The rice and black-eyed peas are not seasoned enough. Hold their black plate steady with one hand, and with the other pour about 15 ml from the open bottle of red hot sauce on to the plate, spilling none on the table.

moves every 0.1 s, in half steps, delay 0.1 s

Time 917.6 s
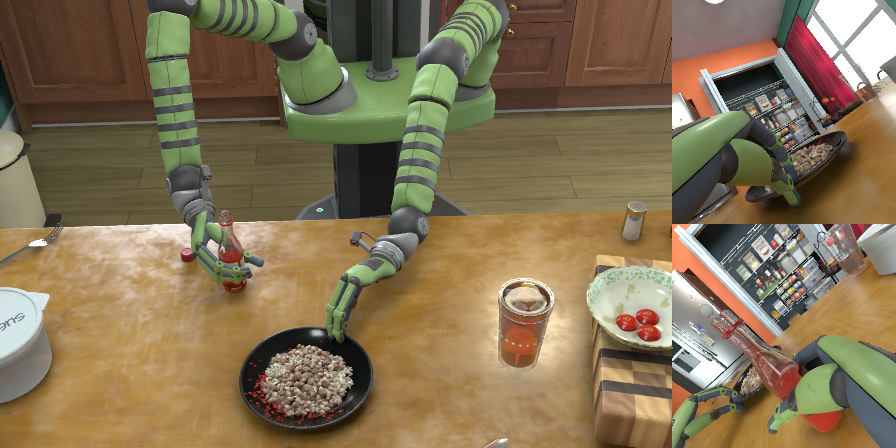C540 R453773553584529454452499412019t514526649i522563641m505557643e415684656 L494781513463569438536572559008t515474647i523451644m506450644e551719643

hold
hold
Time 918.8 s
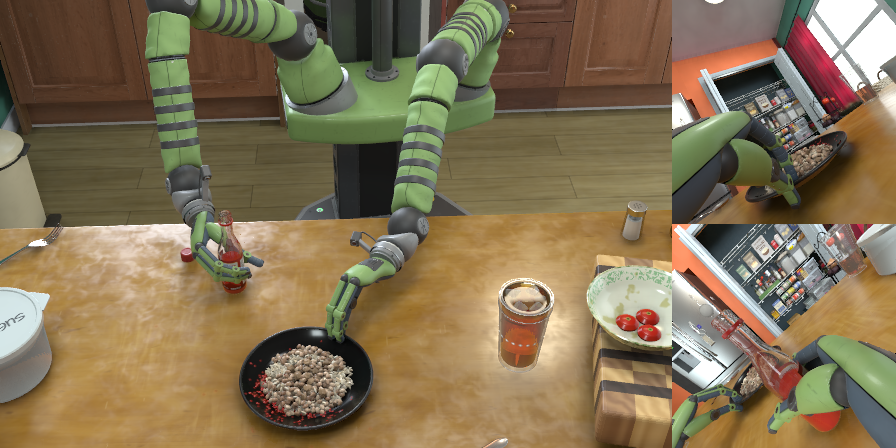C540 R453773553584529454452499412019t514526649i522563641m505557643e415684656 L494781513463569438536572559008t515474647i523451644m506450644e551719643

hold
hold
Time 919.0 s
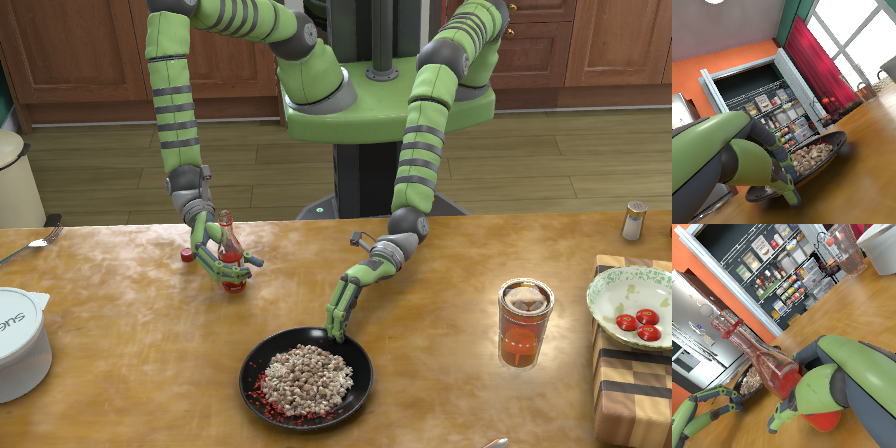C540 R453773553584529454452499412019t514526649i522563641m505557643e415684656 L494781513463569438536572559008t515474647i523451644m506450644e551719643

hold
R502496502
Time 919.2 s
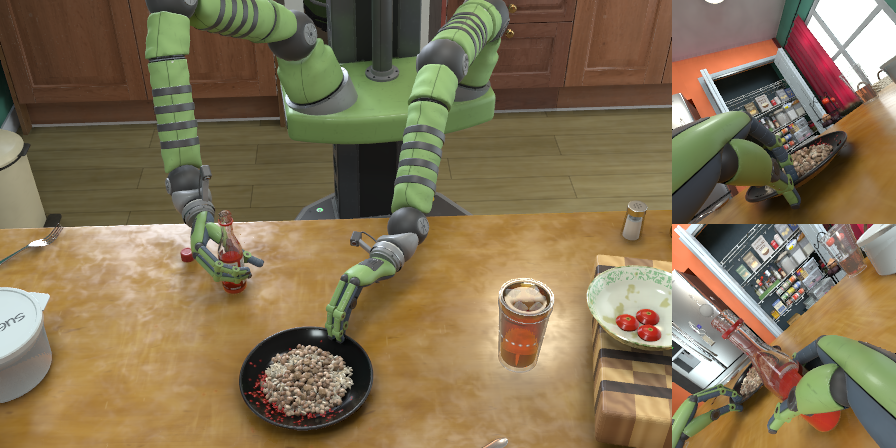C540 R453773553584529454452499412019t514526649i522563641m505557643e415684656 L494781513463569438536572559008t515474647i523451644m506450644e551719643

hold
hold
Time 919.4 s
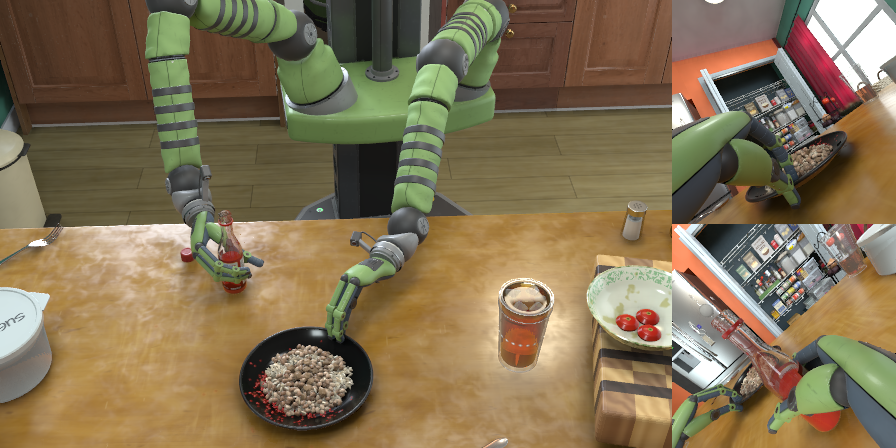C540 R453773553584529454452499412019t513526649i522563641m505557643e415683656 L494781513463569438536572559008t515474647i523451644m506450644e551719643

hold
hold
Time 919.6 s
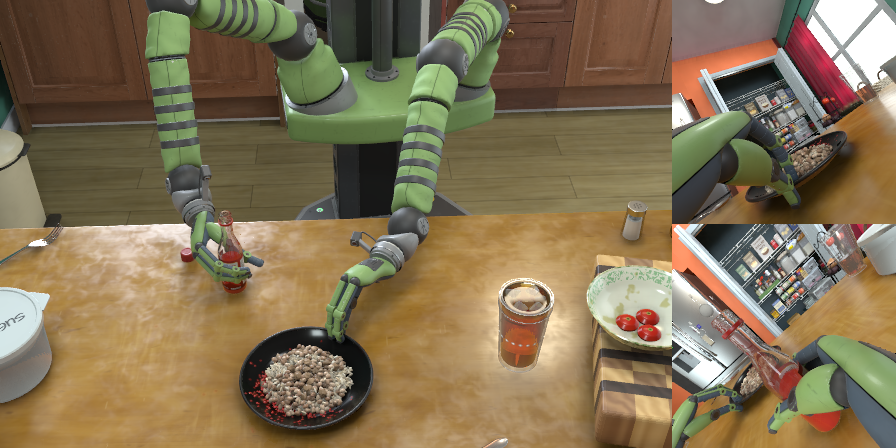C540 R453773553584529454452500412019t513526649i522563641m505557643e415683657 L494781513463569438536572559008t515474647i523451644m506450644e551719643

hold
hold
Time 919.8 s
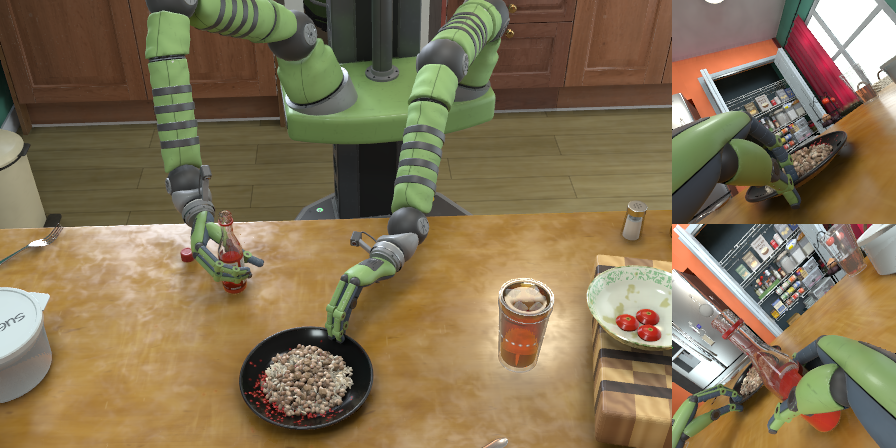C540 R453773553584529454452500412019t513526649i522563641m505557643e415683657 L494781513463569438536572559008t515474647i523451644m506450644e551719643

hold
Rt503528496i499482495m500488496 Lt501498500i499502500m500501500
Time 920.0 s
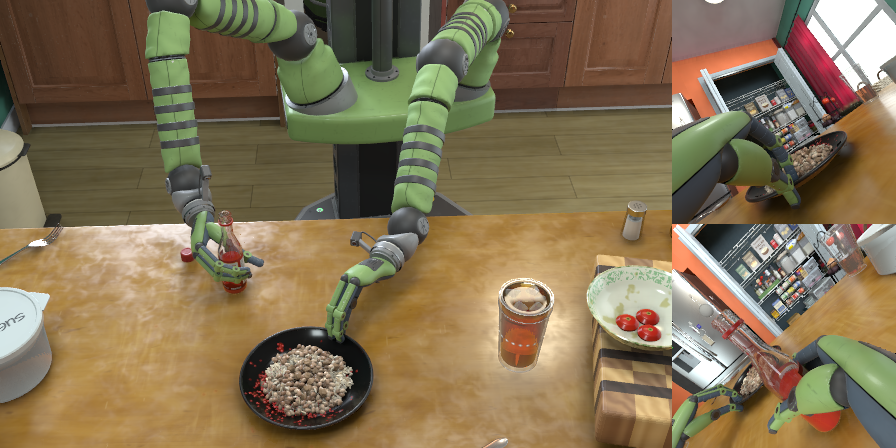C540 R453773553584529454452500412019t513526649i522563641m505557643e415683657 L494781513463569438536572559008t515474647i523451644m506450644e551719643

Rt501512499i500492498m500495498 Lt500499500i500501500
Rt500500501i499500500m499500500 Lt500501500i500499500m500499500
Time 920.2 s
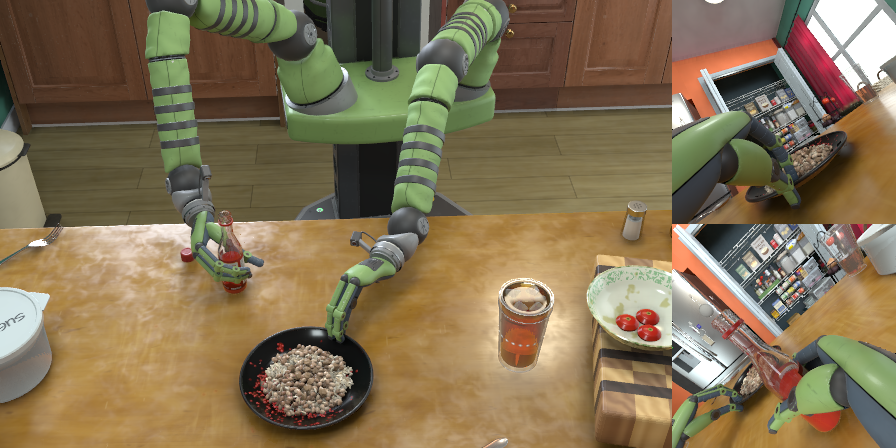C540 R453773553584529455452500412020t513525648i522563642m505557643e415683656 L494781513463569438536572559009t515474647i523450644m506450644e551719643

Rt500500501i499501500m500501500
Rt501500500i500502500m500501500 Lt500502500i500498499m500498499
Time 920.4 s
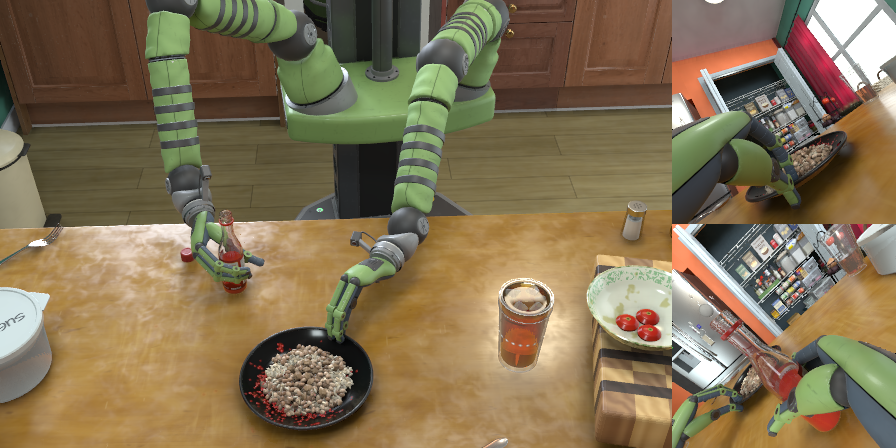C540 R453773553584529454452500412023t513523649i522564642m505558644e415683657 L494781513463569438536572559010t515474647i523450644m506449644e551719643

Rt500499499i500502500m500502499 Lt500503500i500498500m500498500
Rt500496499i500504500m500505499 Lt500505500i500497500m500497500
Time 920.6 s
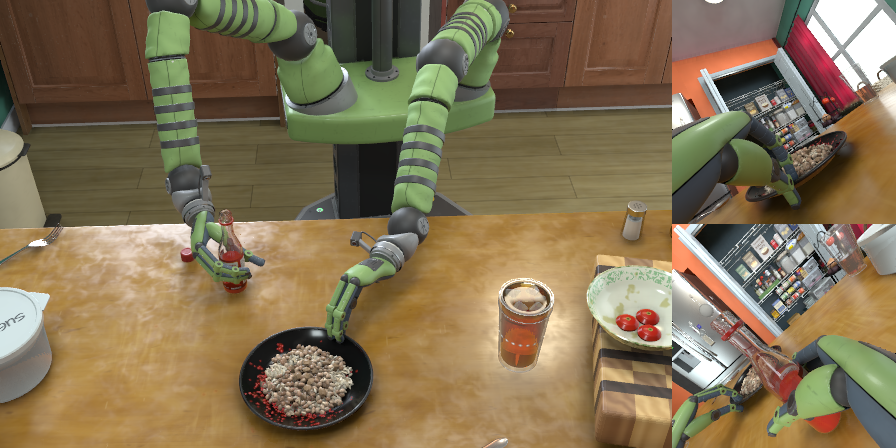C540 R453773553584529455453500412025t513522649i522566642m505559644e415683657 L494781513463569438536572559011t515474647i523448644m506448644e551719643

Rt501486498i501513501m500518499 Lt500506500
Rt502476496i501521501m501522500 Lt500506500
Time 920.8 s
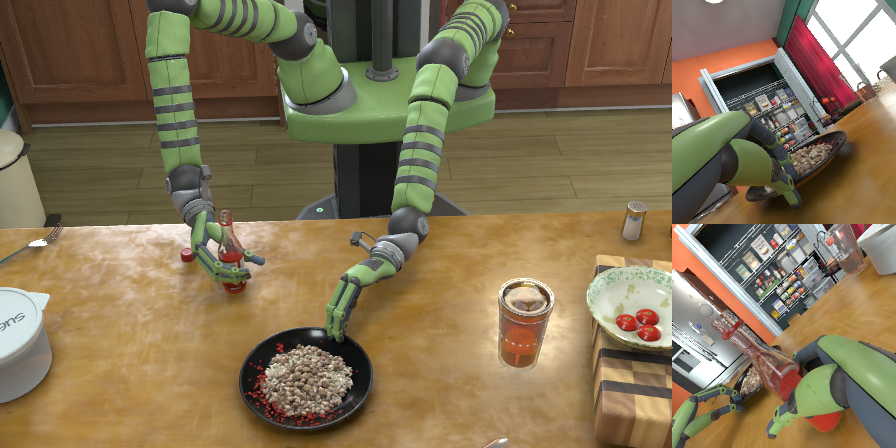C540 R453773553584529455452500412028t513521648i522567642m505561643e415683657 L494781513463569438536572560012t515474647i523447644m506447644e551719643

Rt502475495i501522501m501521500 Lt500507500
Rt501481496i501517501m501517501
